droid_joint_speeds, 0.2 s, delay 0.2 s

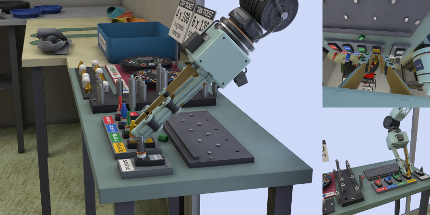R joints 51 49 94 32 75 -154, 588 -413 857, 8 70 -71, -99 11 -1, 26. Torso joints 18. Camera -410 -229 1208, 93 -20 -29, -21 -98 0

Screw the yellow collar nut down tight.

[-0.12, -0.16, 0.06, -0.22, -0.18, 0.10, 0.85, 0.000]
